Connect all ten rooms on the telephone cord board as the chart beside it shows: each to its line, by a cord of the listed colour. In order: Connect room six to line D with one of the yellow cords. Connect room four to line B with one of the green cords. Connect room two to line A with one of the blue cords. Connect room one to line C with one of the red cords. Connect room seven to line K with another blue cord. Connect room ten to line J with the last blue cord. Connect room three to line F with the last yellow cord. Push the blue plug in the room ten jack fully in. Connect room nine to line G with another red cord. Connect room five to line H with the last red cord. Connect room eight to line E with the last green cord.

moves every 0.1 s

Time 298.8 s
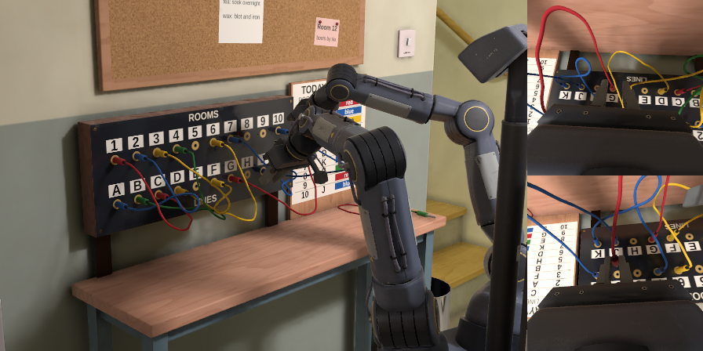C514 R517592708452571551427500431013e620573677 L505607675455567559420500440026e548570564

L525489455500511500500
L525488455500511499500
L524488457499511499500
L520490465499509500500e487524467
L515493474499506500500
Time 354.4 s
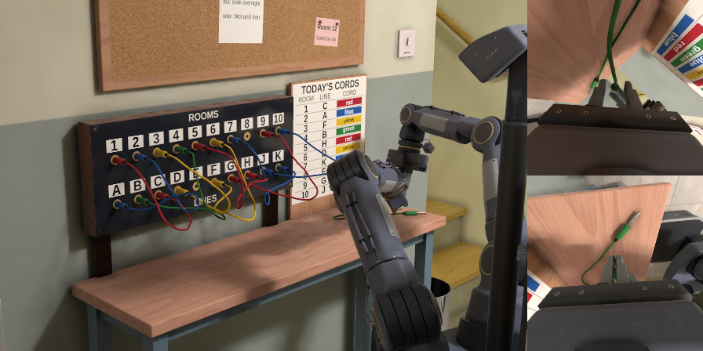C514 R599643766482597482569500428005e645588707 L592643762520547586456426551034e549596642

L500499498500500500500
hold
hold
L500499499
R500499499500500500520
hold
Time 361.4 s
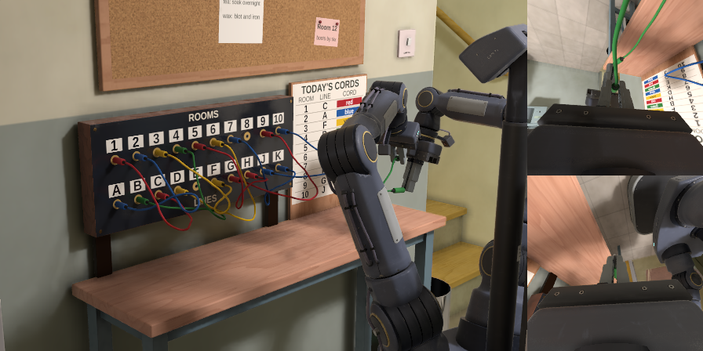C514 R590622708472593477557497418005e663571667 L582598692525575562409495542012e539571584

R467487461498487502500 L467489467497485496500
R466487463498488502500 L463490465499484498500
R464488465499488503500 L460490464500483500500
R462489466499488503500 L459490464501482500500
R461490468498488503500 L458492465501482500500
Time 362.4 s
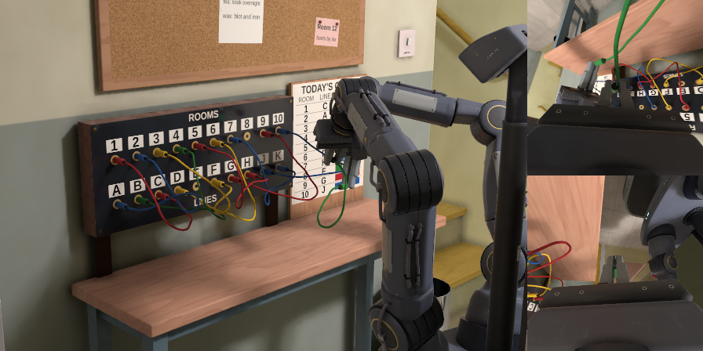C514 R548611673480590461588499453005e635576689 L536592656485572568402500478013e561575543

R477495484499493502500 L454506473504482502500
R489497492 L454507474504482502500
L455507475505482502500e522503495
R501499500500500500500 L464506479504486502500
L475504485502490502500
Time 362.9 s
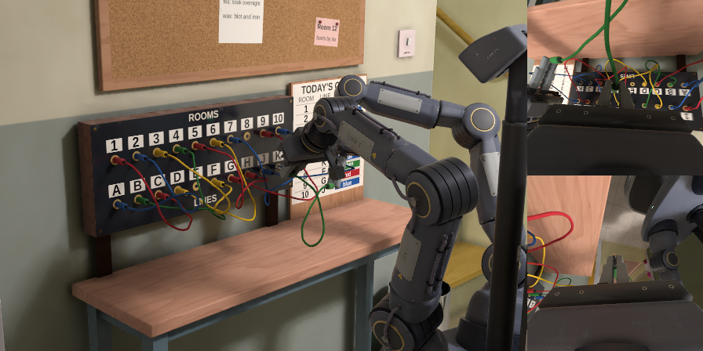C514 R541610669481589459591500459005e628578691 L512596642461565565414500449013e572577538

L487502492501494501500
hold
hold
hold
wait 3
R502499501 L501499501
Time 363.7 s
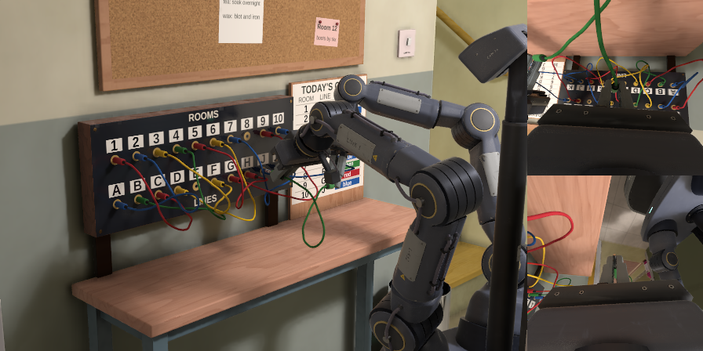C514 R541610669481589459591500459005e627578691 L508596641457564563417500444013e573577539

hold
R501500500
hold
hold
hold
L493504504500499501500
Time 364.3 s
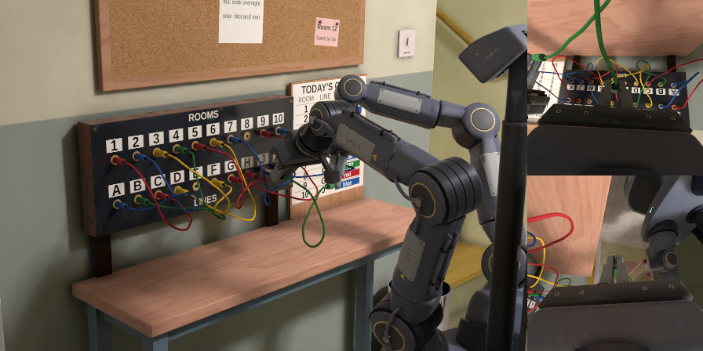C514 R541610670481589459591500459005e628578691 L508596641457564563417500444013e573577539

L484509509500497501500
L474514515500495500500
L467516520500494500500
L465515524500494500500
L467512527501495501500
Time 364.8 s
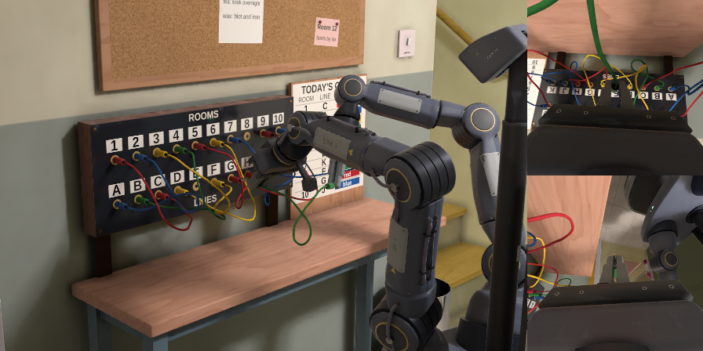C514 R541610670481589459591500459005e628578691 L493604650452565559422500437013e563572549

L467509529501495501500
L469507529501495500500
L474509528500496500500
L481513523500497501500
L489518517
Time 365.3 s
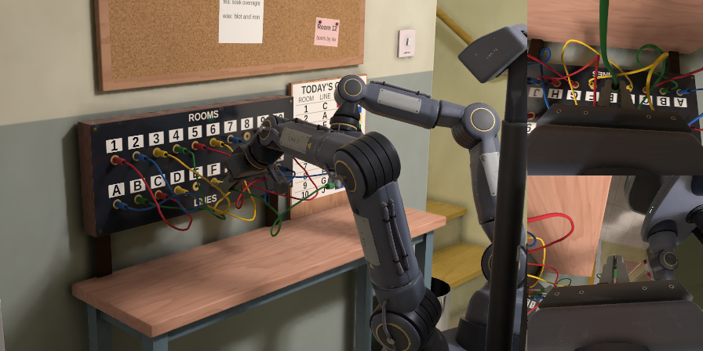C514 R541610670481589459591500459005e628578691 L478610666447565555427500431013e544572563

L495522512
L499520507
L500515505
L501508502
hold
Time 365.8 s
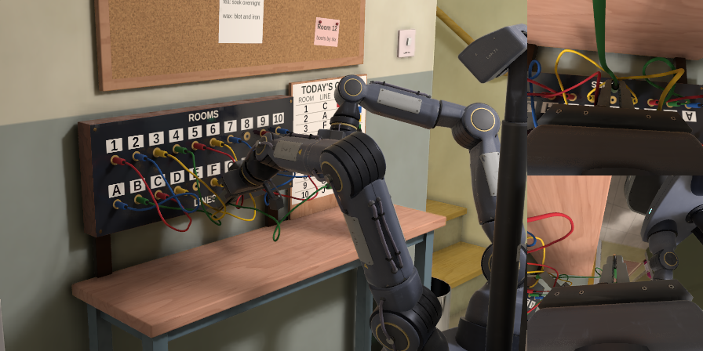C514 R541610670481589459591500459005e628578691 L476620670447564555428500431013e539572567

hold
hold
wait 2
L500493501
L497487504499500499500
L491487510
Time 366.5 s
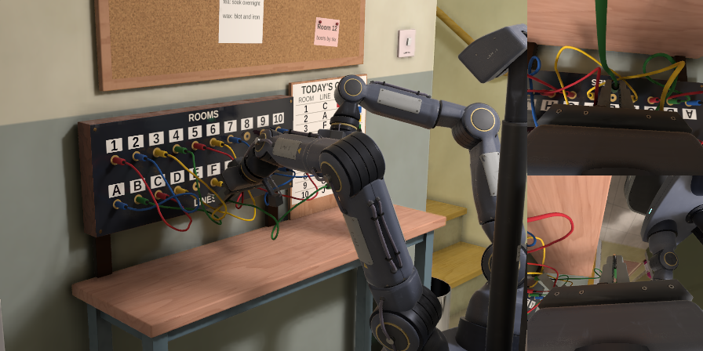C514 R541610670481589459591500459005e628578691 L475617671447565555428500431013e538572567

L486491515499500499500
L486495516
L487497514
L489498512
L491499511
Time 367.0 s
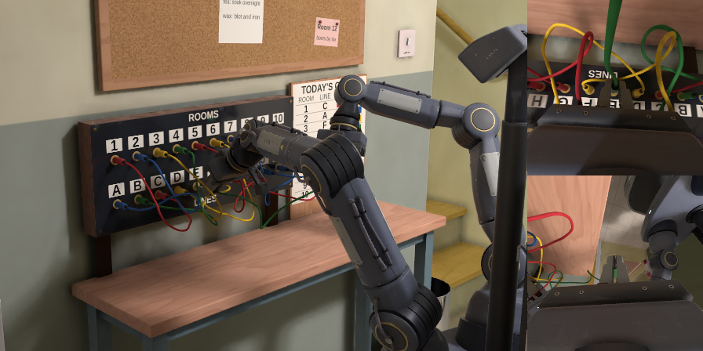C514 R541610670481589459591500459005e628578691 L468615679448566554428500431013e531575575

L491499510
L491499510
L489499511
L489499511
L489499511
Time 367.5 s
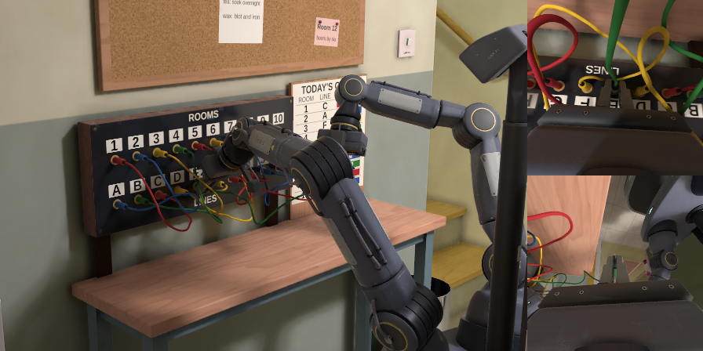C514 R541610669481589459591500459005e628578691 L463615683448566554428499431013e526577581

L491499509
hold
hold
hold
hold
L497499503
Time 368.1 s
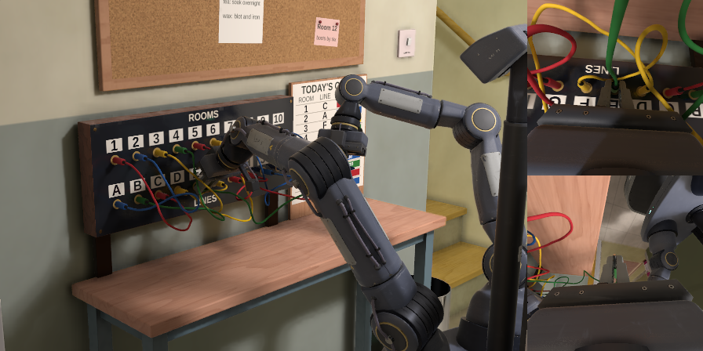C514 R542610669481589459591500459005e628578691 L463615684448567553428499431013e525578582

L500499500500500500513
L501499499
hold
hold
hold
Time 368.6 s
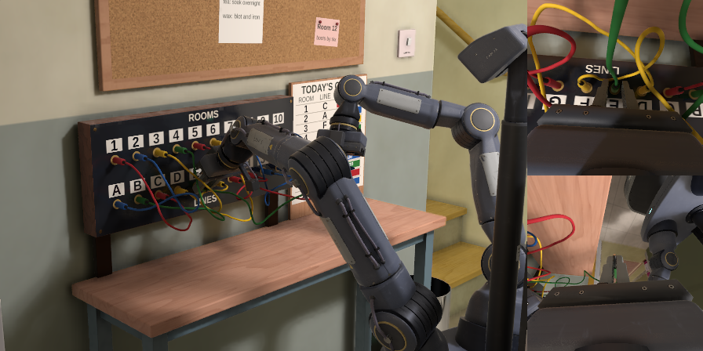C514 R541610670481589459591500459005e628578691 L463615684448567553428499431026e526577581

hold
L502498499
L505493496
L510487491
L516479485
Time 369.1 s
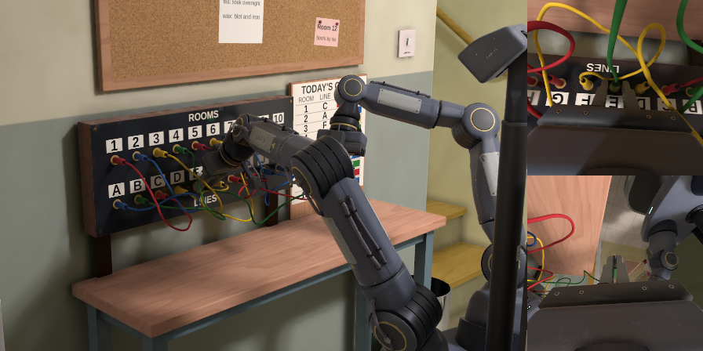C514 R541610670481589459591500459005e628578691 L465612682448567553428499431026e528576579

L521474480500501500500
L527473476500505500500
L531476472500508500500
L534479471500510500500
L536482473499512500507
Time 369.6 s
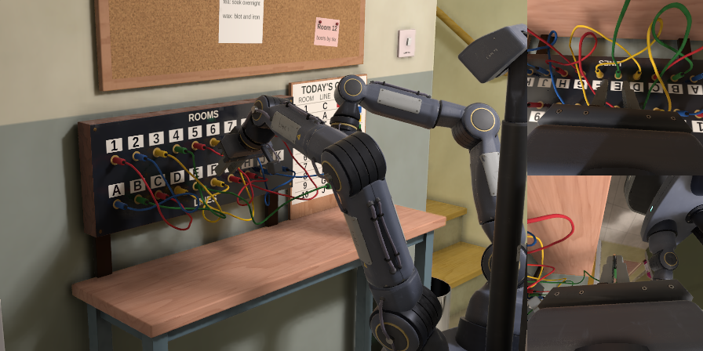C514 R541610670481589459591500459005e628578691 L480599668454567559421499439026e542572565

L536486476499513499500
L535491481498515499500
L534495484497516499500
L533497486497516499500
L534499488497518500500
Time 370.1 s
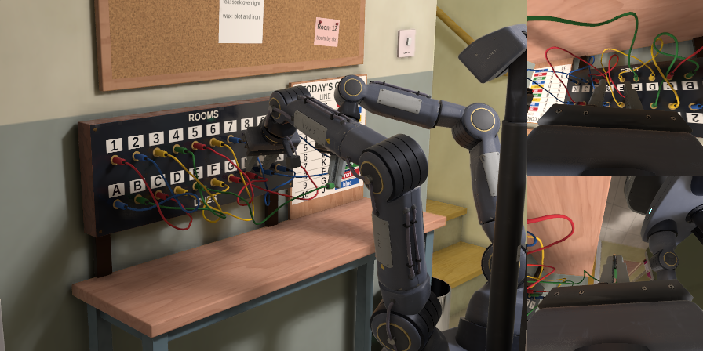C514 R541610670481589459591500459005e628578691 L498595658472569567407498464033e556571554

L533501490497518500500
L532502491496518499500
L533502491496518499500
L532502491497518499500
L532503491497519499500
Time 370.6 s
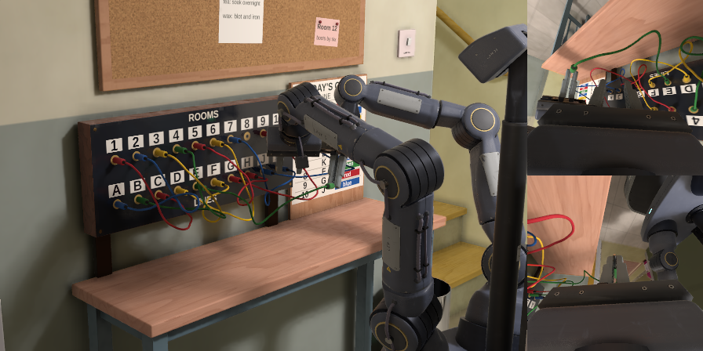C514 R541610670481589459591500459005e628578691 L516596653497574568400497498033e561572550

L531505493496518500500
L530506496496518500500
L527509502497518499500
L523513508497518499500
L518512509497514499500
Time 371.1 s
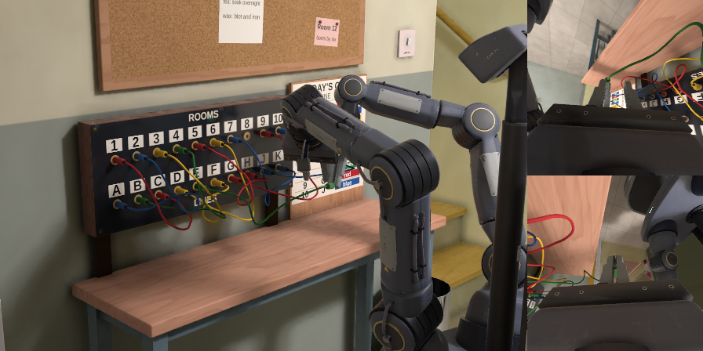C514 R541610670481589459591500459005e628578691 L531600652519578560405499532033e558572551

L514509507498510500500
L507504503499505500500
hold
hold
L501499500
L501500501
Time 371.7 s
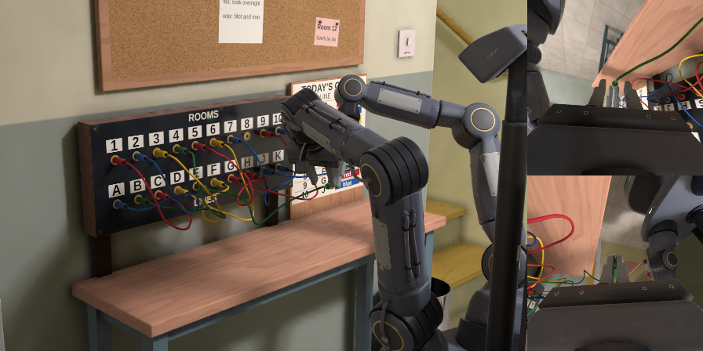C514 R541610670481589459591500459005e628578691 L534603654525579556409500541033e555572553

L504505508
L508510515
L510513519
L508511517
L505507511
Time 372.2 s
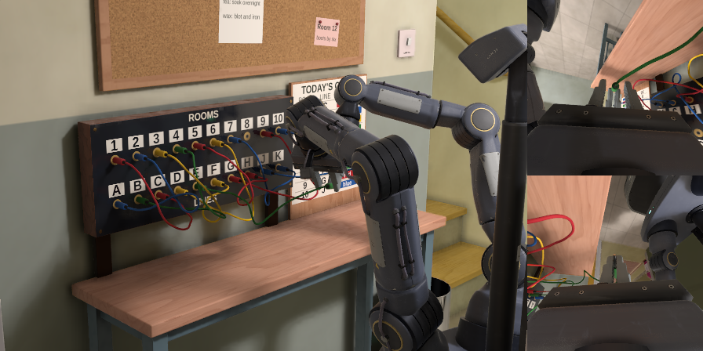C514 R541610670481589459591500459005e628578691 L538608662525579556409500541033e551571556

hold
hold
L501499499500500501467
hold
hold
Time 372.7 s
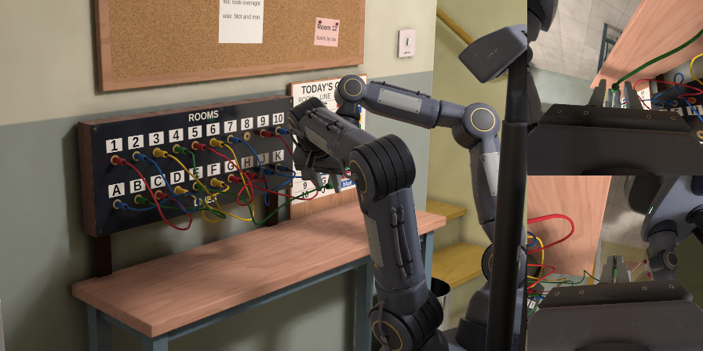C514 R541610670481589459591500459005e628578691 L538609663525579556409500541033e550571557

hold
hold
hold
R501499500500500500520
hold
hold
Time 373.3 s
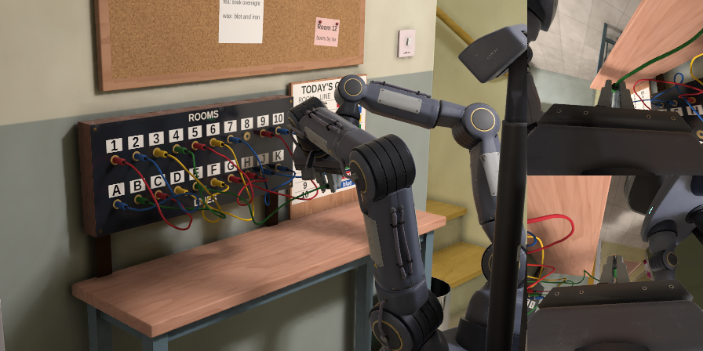C514 R541610670481589459591500459010e628578691 L538609663525579556409500541013e550571557

hold
hold
hold
R502498500 L501499500
R507493505 L498496503501497500500
R513488511500501500500 L496493507502492500500
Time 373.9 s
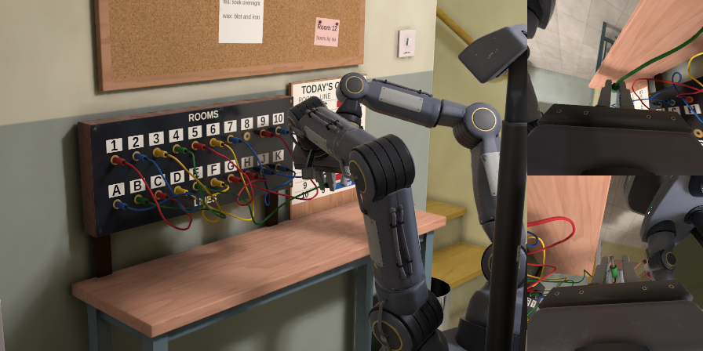C514 R543608671481589459591500459025e629578691 L537608664523579557407500538013e550571557

R518490516501506499500 L493489512503487500500
R522494518501511498500 L488486515504483501500
R521501518501514498500 L489484516505482501500
R519506518502517498500 L489484516505481501500
R518507517502518498500 L489485515505482500500
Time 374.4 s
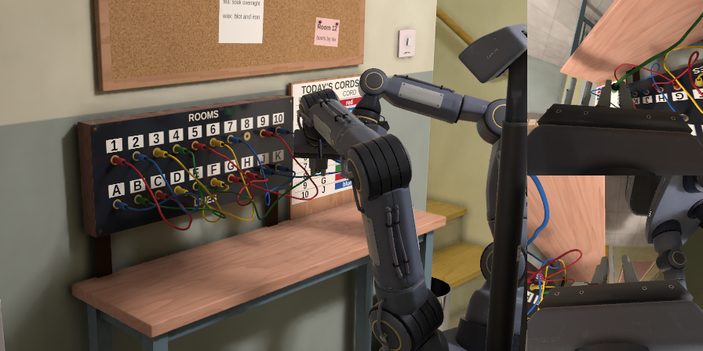C514 R553608681474591466578499438025e641575687 L532600672503574567400497507013e549571558

R518507517502518498500 L489485514504482500500
R518508517502518497500 L489485514504482501500
R518508517502517497500 L488486515504483501500
R519507517502517498500 L488486515504483500500
R519507518502518498500 L487488515504482500500
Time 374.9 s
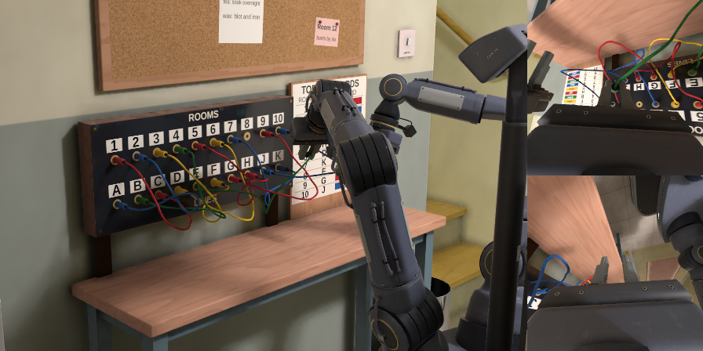C514 R563612691469593479552498415025e653572679 L525593681479569569404498473013e545571564

R519507517502518497500 L487489515504482501500
R518508517502517497500 L486490516504483501500
R519508517502517498500 L483493517504483501500
R519507516502517498500 L481498518503483500500
R515505512502514498500 L478504521502484500500e487504533
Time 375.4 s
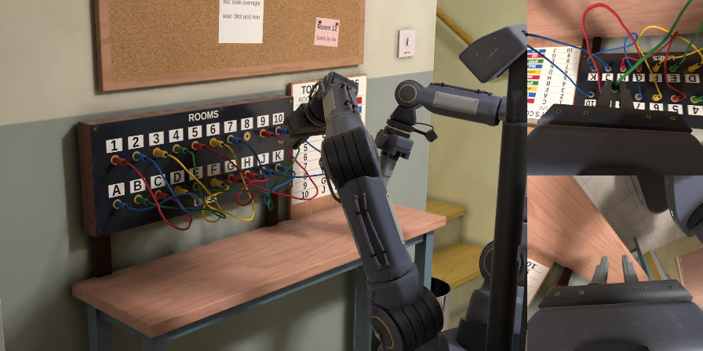C514 R573617701469595492522500402025e661571671 L515590691457565563417500444013e539571577

R511504509501510498500 L475510523501485501500
R506502504501505499500 L477511518500488501500
L484508514500491500500
R501499499500500500500 L492503506
hold
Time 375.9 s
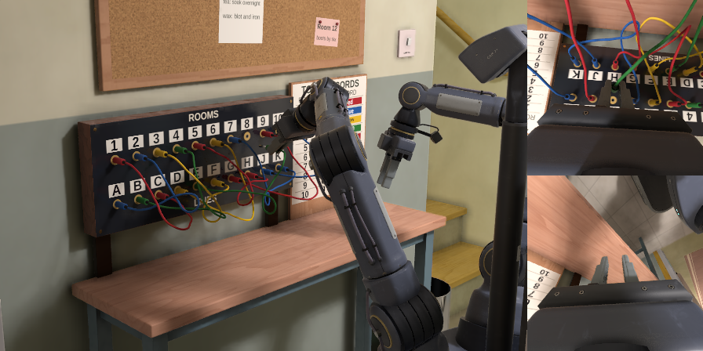C514 R575618703469595495515500401025e662571669 L506594699447565555428500431013e535574591

hold
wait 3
R500499499
R499499498
hold
L500499498
